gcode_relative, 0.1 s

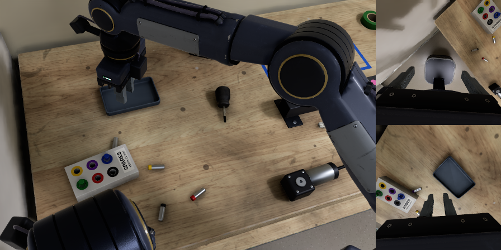R 656 -290 951, 0 0 -100, 9 -100 0, 22. L 442 57 1081, 0 0 -100, 0 -100 0, 110. Camera 373 96 1579, 18 -51 -84, -89 -45 9

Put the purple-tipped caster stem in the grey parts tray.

T1 G91 G1 X-0.9 Y5.6 Z-2.4 A-0.2 B-0.1 C-3.8 S22.0
